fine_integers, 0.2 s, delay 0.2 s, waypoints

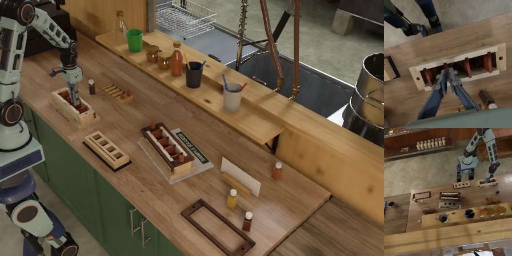R 402 168 998, 0 0 -100, 1 100 0, 7. Base. Camera -349 -1344 2103, 57 55 -61, 72 -69 4
40172,16835,99785,-106,-31368,-37,695,0,0,0

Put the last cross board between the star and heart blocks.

40172,16835,98985,20,-31397,156,13,1,-7,0
